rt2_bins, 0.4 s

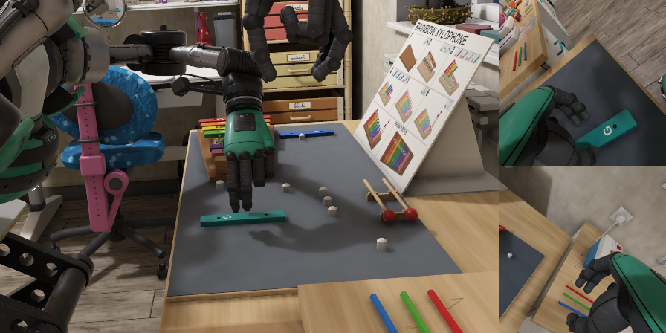R 505 -261 298, 0 0 -100, 100 0 0, 36, tips 15 21 124, 24 73 125, 6 72 125, -10 40 66, -21 39 60. L 445 42 50, 0 0 -100, -1 100 0, 36, tips 15 -22 124, 24 -73 125, 6 -72 125, -10 -40 66, -22 -39 60. Camera 434 -939 403, 3 96 -29, 100 -4 -5

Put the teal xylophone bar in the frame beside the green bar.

0 128 128 128 128 128 128 159 128 128 128 128 128 128 128 128 128 128 128 128 128 128 128 128 128 126 128 128 128 160 128 128 128 128 128 128 128 128 128 128 128 128 128 128 128
